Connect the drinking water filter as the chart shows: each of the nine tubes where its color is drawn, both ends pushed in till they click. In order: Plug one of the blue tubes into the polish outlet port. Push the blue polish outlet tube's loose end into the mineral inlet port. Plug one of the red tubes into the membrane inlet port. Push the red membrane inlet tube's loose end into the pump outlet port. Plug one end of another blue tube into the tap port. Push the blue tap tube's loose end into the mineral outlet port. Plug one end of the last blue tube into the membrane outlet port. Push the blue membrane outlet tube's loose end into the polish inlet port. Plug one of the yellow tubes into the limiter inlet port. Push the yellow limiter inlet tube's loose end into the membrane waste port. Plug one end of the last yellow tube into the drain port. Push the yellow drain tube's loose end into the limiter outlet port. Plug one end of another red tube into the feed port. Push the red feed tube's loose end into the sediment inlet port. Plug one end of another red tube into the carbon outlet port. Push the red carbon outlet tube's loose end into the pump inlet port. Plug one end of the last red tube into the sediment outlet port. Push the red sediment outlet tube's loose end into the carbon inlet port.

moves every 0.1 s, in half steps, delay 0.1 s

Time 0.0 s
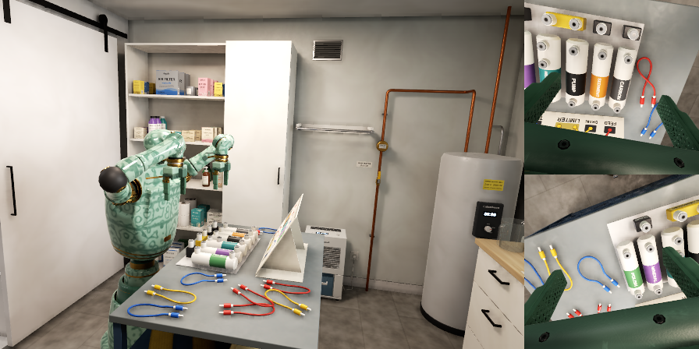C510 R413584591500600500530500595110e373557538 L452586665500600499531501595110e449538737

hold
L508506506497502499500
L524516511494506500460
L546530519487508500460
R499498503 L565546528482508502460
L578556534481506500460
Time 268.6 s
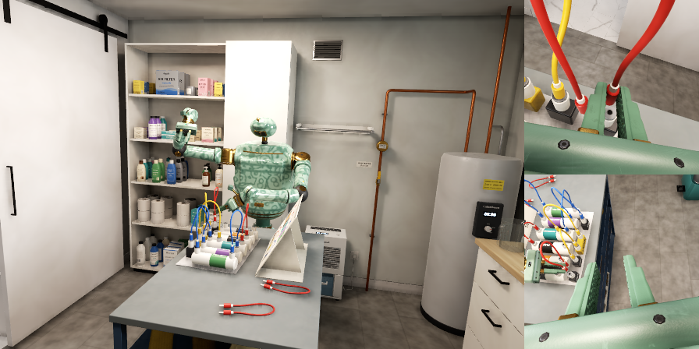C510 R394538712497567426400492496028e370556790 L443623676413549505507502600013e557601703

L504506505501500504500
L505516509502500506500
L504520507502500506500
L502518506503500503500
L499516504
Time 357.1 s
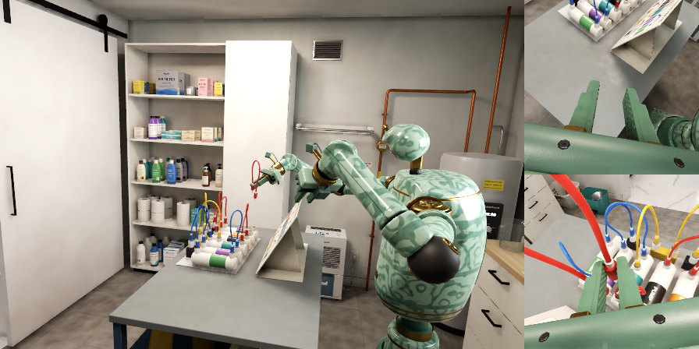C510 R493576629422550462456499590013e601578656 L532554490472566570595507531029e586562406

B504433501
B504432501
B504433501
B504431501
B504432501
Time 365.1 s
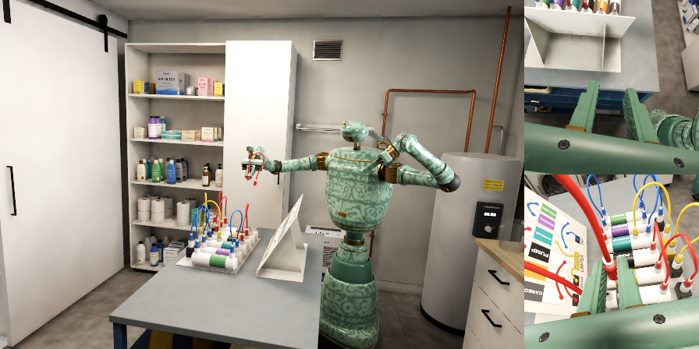C510 R486576683484550415402499518013e525578788 L620554632427566519531507595029e717562628

B501495509
B500496508
B500497506
B500498504
hold
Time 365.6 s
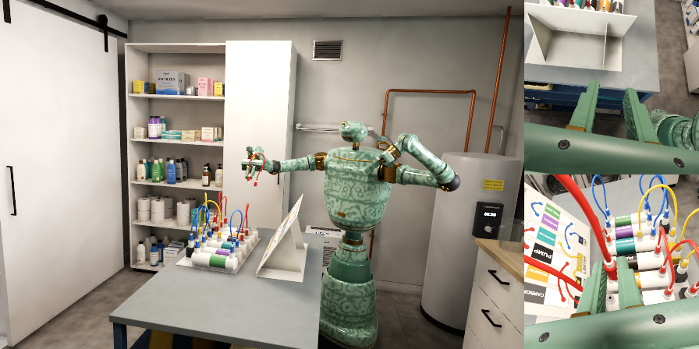C510 R486576680487550414401499515013e522578786 L622554633427566517529508596029e719562631

hold
B500499501
hold
B500499502
B500499502
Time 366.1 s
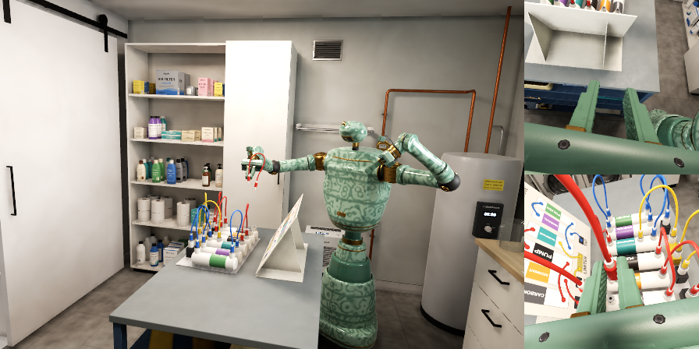C510 R486576679487550414401499514013e522578786 L622554633427566516528507596029e720562632

B500498503
B500498503
B500498504
B500498505
B500497505
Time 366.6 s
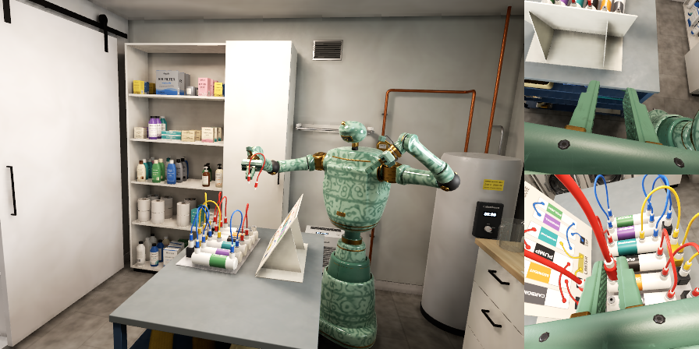C510 R486576678488550414401499513013e521578785 L623554633427566515527507596029e720562634

B500497506
B500496506
B500496507
B500496507
B500496507
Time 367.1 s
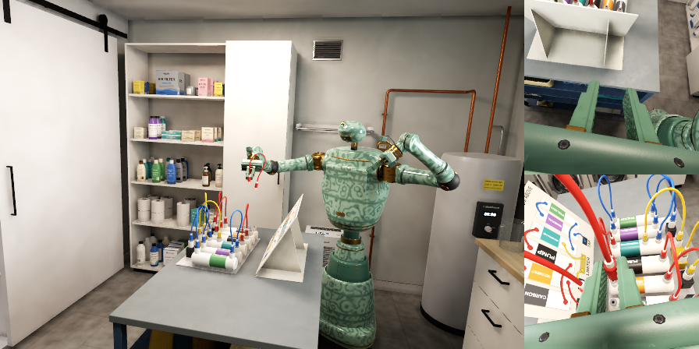C510 R487576676490550414401499511013e519578783 L625554634426566514525507597029e722562636

B500496508
B500496508
B500495508
B501495509
B501495509
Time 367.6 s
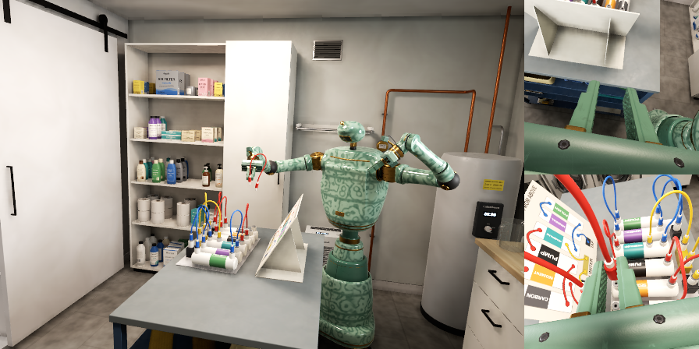C510 R488576672493550413400499508013e516578781 L627554635426566511522508597029e724562641

B500495509
B500495509
B500495509
B500495509
B500495509
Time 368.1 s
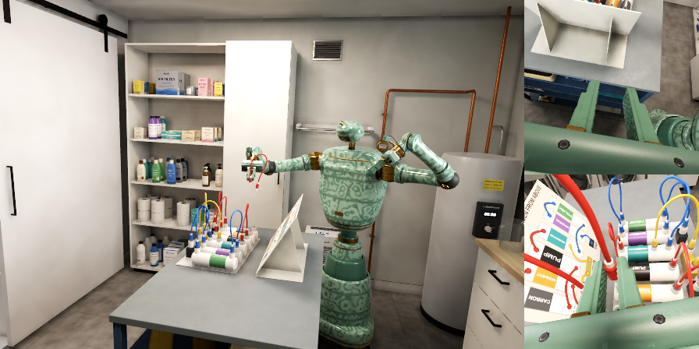C510 R489576669496550413400499505013e514578778 L629554636426566509519507598029e725562644

B500495509
B500495509
B500495509
B500495509
B500495509
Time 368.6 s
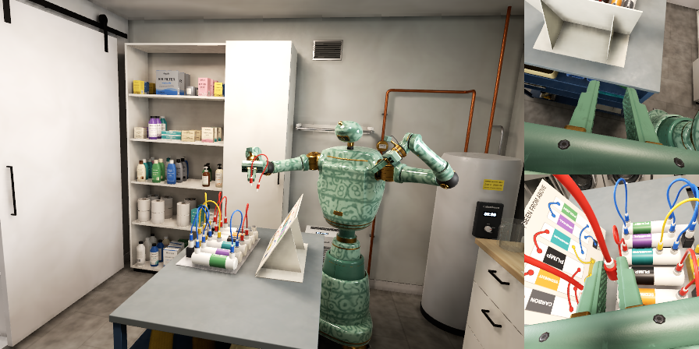C510 R490576666498550413400499501013e512578776 L631554637425566507515507599029e727562649

B501495508
B501495508
B500496508
B500496508
B500496507
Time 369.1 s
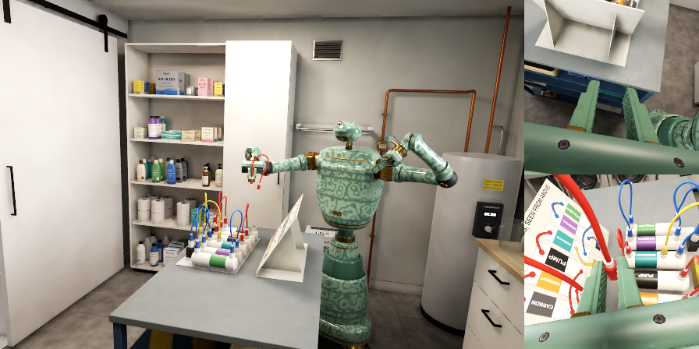C510 R491576662501550413400499498013e509578773 L633554638425566504512507599029e728562653

B500496506
B500497506
B500497505
B500497505
B500498504
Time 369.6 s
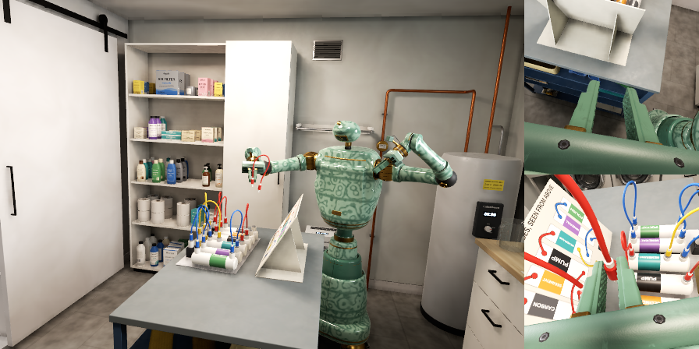C510 R492576660503550413400499496013e507578771 L634554639425566503510507599029e729562656

B500498504
B500498503
B500498503
hold
B500499502
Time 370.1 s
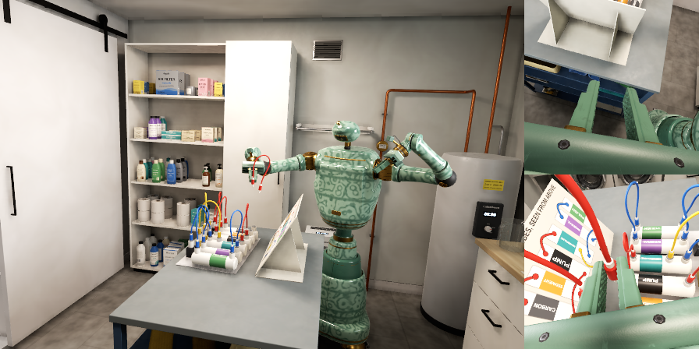C510 R492576659504550413400499495013e506578770 L635554640425566502509507599029e730562658

hold
B500498503
B500493513
B501484529
B502475545
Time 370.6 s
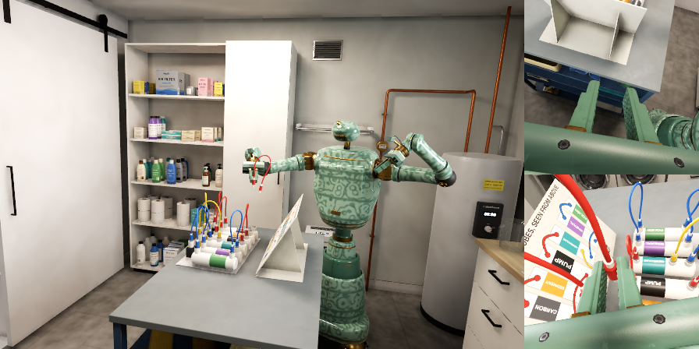C510 R494576656507550413400499492013e505578769 L637555641425566500506507600029e731562661

B503468557
B503463566
B503461570
B503461570
B503463567
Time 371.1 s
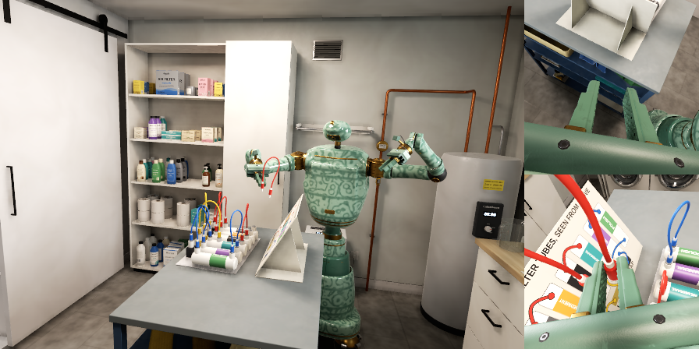C510 R506576635526550417405499470013e493578748 L649554652427566483484507598029e736562690

B503468557
B502474545
B501484529
B500493514
hold
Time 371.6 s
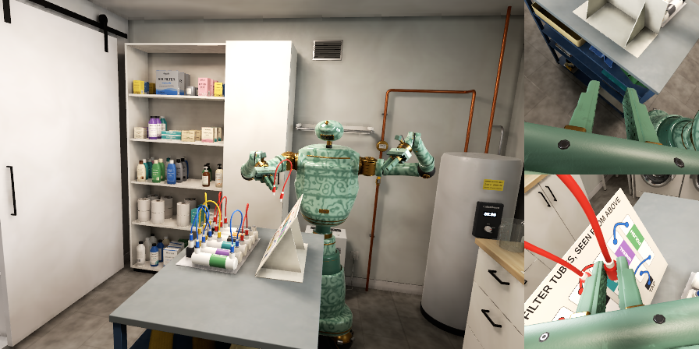C510 R517576621539550423411499454013e485578728 L655554662431566471467508594029e735562718

hold
hold
hold
hold
hold
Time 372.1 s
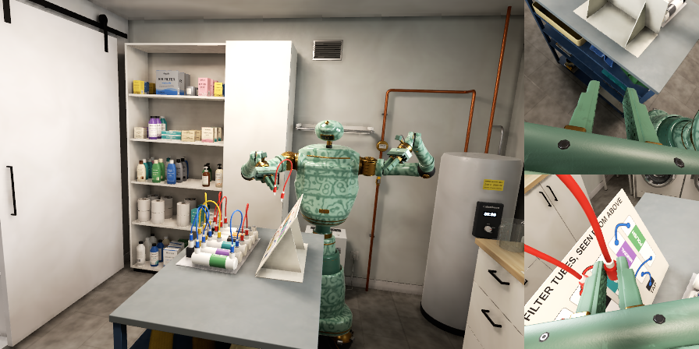C510 R517576621539550423411499454013e485578728 L656554662431566471467507594029e735562718

R488510508499500496500
R474526517498498492500
R461552529497496490500
R459574538499496490500
R459588544501498491500
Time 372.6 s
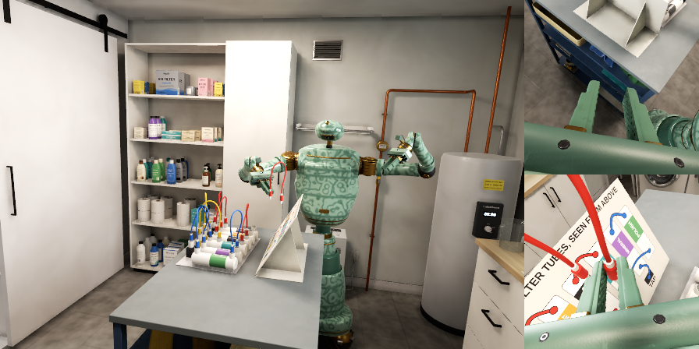C510 R512584625543547423412503453013e482582733 L656554662431566471467507594029e735562718

R460590546505500494500
R459592550
R457590551504500501500
R453588552503502503500
R452580553502502508500
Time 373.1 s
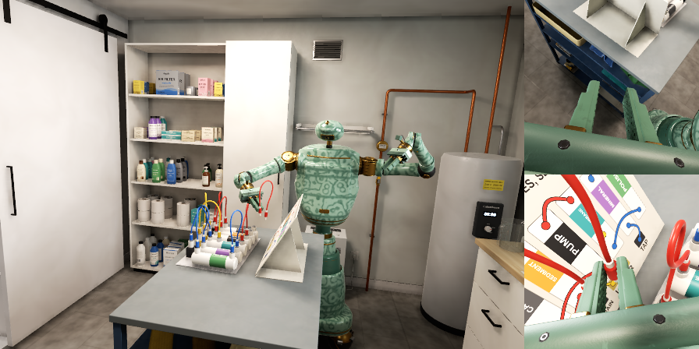C510 R501608638544548424412507453013e477592749 L656554662431566471467507594029e735562718

R454566548499502509500
R461550537497500509500
R474536523496500508500
R487526511
R495514504
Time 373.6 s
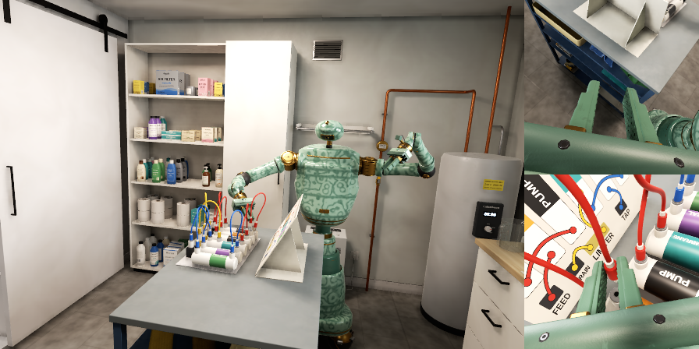C510 R491622647540549423411499454013e475595761 L656554662431566471467507594029e735562718

hold
hold
hold
hold
hold
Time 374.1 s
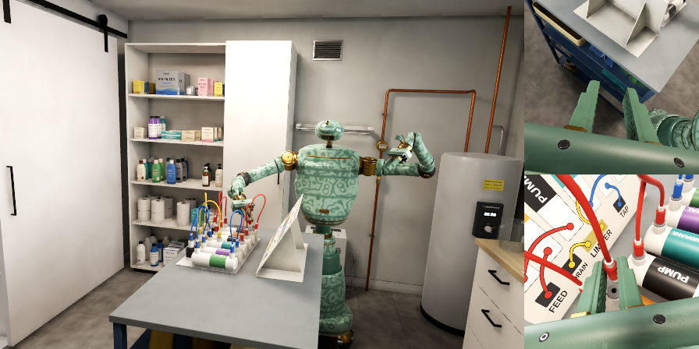C510 R491623647540549423411499454013e475596762 L656554662431566471467507594029e735562718

R500498500
hold
R502498499
hold
hold
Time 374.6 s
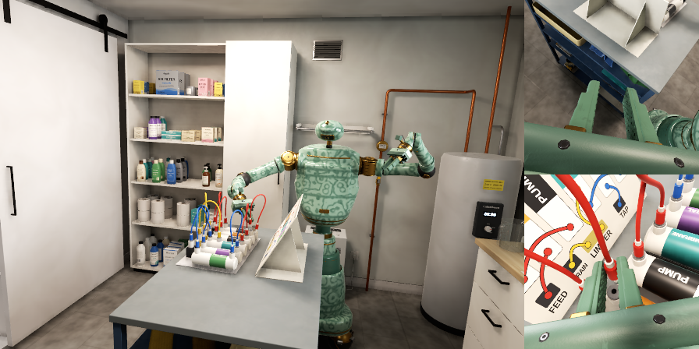C510 R491623647540549423411499454013e475596761 L656554662431566471467507594029e735562718

hold
hold
R499500503
R500506508
R500512515
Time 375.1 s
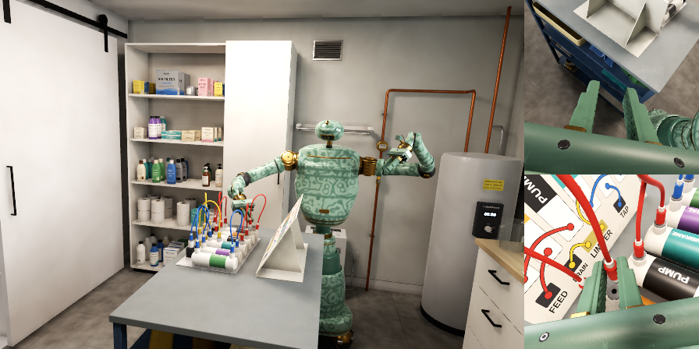C510 R491624648540549423411499454013e475596762 L656554662431566471467507594029e735562718

R502516514
R502516512
R504516505
R504514499
R503514497
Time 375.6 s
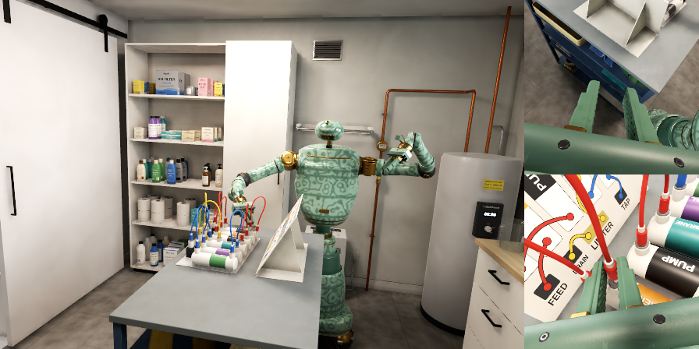C510 R492628650540549423411500454013e475597764 L656554662431566471467507594029e735562718

R502512499
hold
R500506500
hold
hold
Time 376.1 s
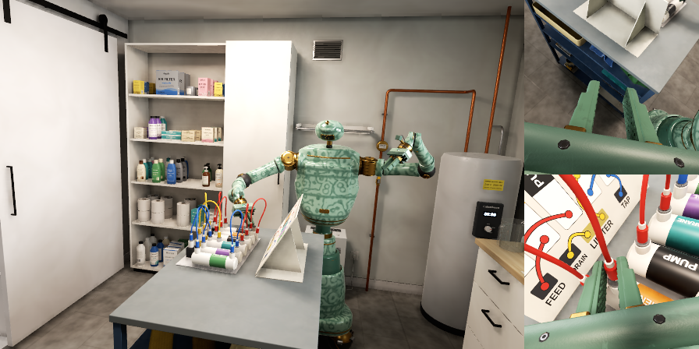C510 R492629649540549422411499454013e476598764 L656554662431566471467508594029e735562718

R500514500
R500522500
R500526500
R500530500
R500528500
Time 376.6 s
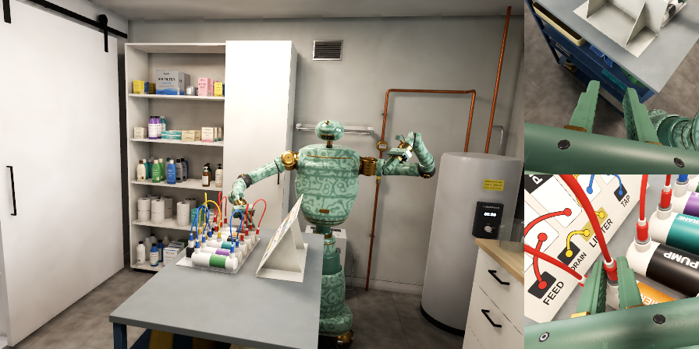C510 R492632649540548422411499454013e477599763 L656554662431566471467508594029e735562718

hold
R500512500
R500504500
R500502500
R500502500503500501500
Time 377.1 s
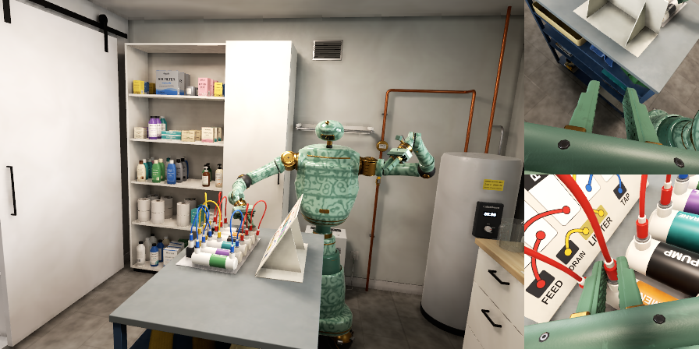C510 R492632649540548422411499454013e476599764 L656554662431566471467507594029e735562718

hold
hold
hold
R500502500502500499512
hold
hold
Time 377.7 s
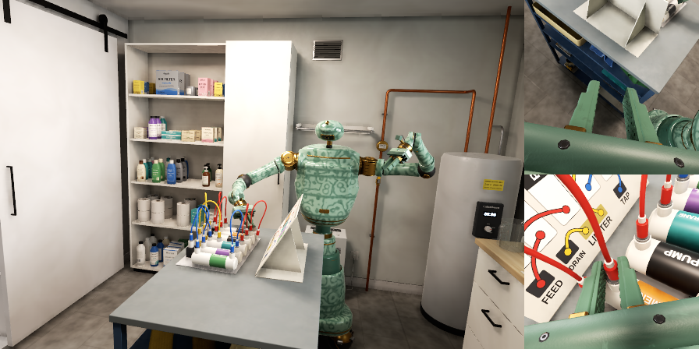C510 R492632649540549423411500454026e476599763 L656554662431566471467508594029e735562718

hold
R499498504501502502500
R496494520503504503500
R499492536508508504500
R517498541512514505500
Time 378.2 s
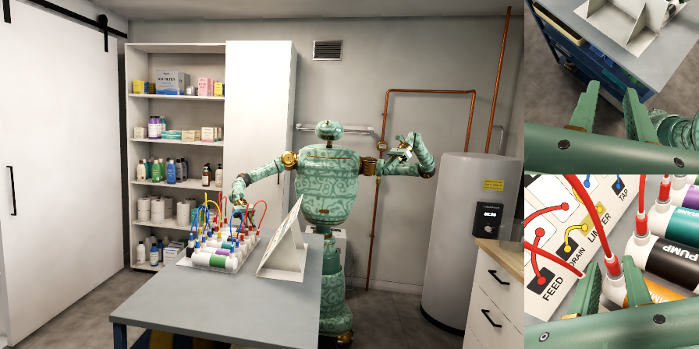C510 R491631652537551423410499456025e475597765 L656554662431566471467507594029e735562718

R537510537514518506500
R535514525512514505500
R523514512509510501500
R512510505
R505504503502502499500
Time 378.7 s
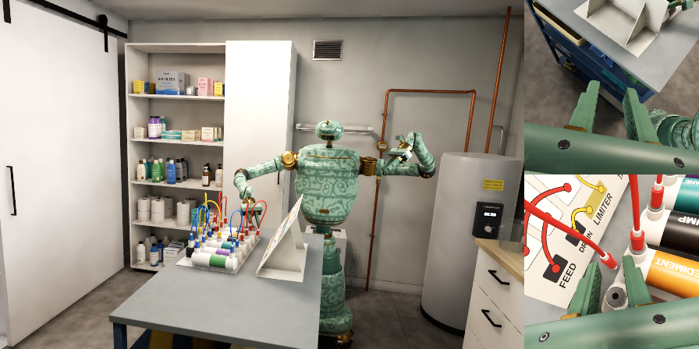C510 R498634658526560425406500467025e472591770 L656554662431566471467507594029e735562718

hold
hold
R503504495495500510500
R506508492491500519500
R510510491490500520500
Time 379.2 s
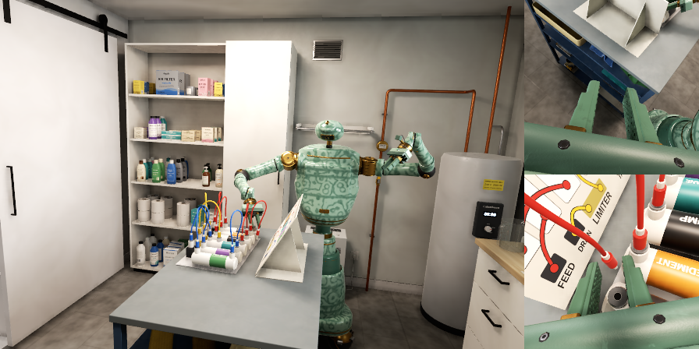C510 R499636658522560423406493467025e473593770 L656554662431566471467507594029e735562718

R509510489491500518500
R505510490495500510500
R503508491
R501506491
R503506491
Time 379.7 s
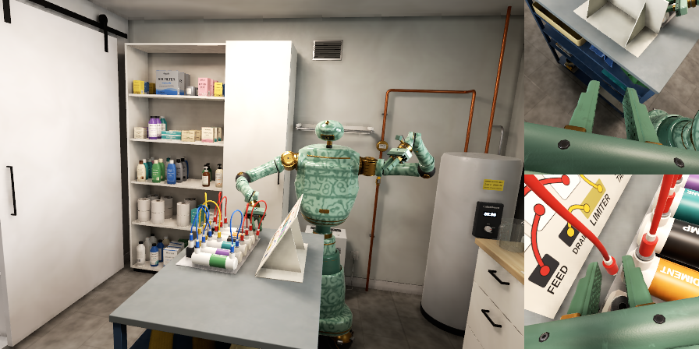C510 R500638655517558420407483468025e474596769 L656554662431566471467507594029e735562718

R503506491
R502506493
hold
hold
R500498500498500501474
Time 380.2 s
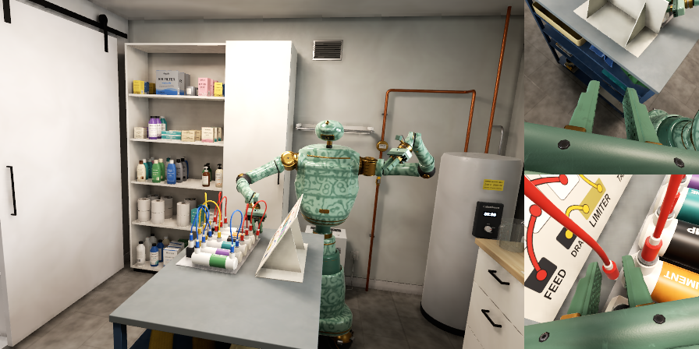C510 R501639653517558420407484468025e475598767 L656554662431566471467507594029e735562718

hold
hold
hold
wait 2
R497484503503498501500
R492468509505492503500
